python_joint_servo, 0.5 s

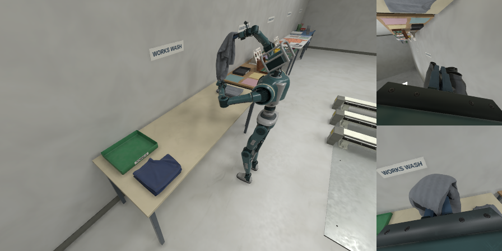R joints 145 21 -88 73 -102 84 -127, 519 -102 816, 93 -2 -37, -2 -100 0, 10. L joints 71 32 -83 94 11 0 -138, 568 -62 374, 48 -88 -3, 82 44 36, 4. Torso joints 504. Base. Camera -185 1534 1110, 48 -61 -62, -80 -61 -2
right.servo_j([2.535, 0.369, -1.540, 1.278, -1.777, 1.474, -2.219])
right.gripper.move(0.010)
left.servo_j([1.245, 0.557, -1.445, 1.649, 0.190, -0.007, -2.412])
left.gripper.move(0.004)
torso.move(0.504)
base.move(0.000, 0.000, 0.000)

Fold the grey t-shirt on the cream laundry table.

right.servo_j([2.525, 0.398, -1.540, 1.320, -1.767, 1.484, -2.208])
right.gripper.move(0.006)
left.servo_j([1.347, 0.736, -1.485, 1.748, 0.086, 0.009, -2.567])
left.gripper.move(0.006)
torso.move(0.505)
